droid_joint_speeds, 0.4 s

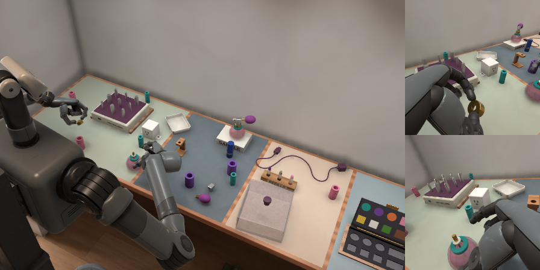R joints 10 47 -39 124 57 -41 47, 456 -10 84, -27 71 -65, 95 31 -5, 61, tips 17 -7 123, 28 97 125, 6 44 75, -13 40 67. L joints -31 64 17 133 88 -48 19, 420 287 140, -7 -59 -81, -99 13 0, 10, tips 17 -27 108, 25 -62 109, 6 -45 64, -14 -43 56. Torso joints 666. Base. Camera -326 -802 1230, 61 40 -68, 56 -83 3

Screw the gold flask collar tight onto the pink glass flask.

[-0.22, 0.13, 0.10, -0.11, 0.77, 0.52, -0.54, 0.35, 0.000, 0.000, 0.000, 0.000, 0.000, 0.000, 0.000, 0.000, 0.000, 0.000, 0.000, 0.000, 0.00, 0.00, 0.01, 0.00, 0.01, 0.00, 0.00, 1.00, 0.000, 0.000, 0.000, 0.000, 0.000, 0.000, 0.000, 0.000, 0.000, 0.000, 0.000, 0.000, -0.003, 0.000, 0.000, 0.000]
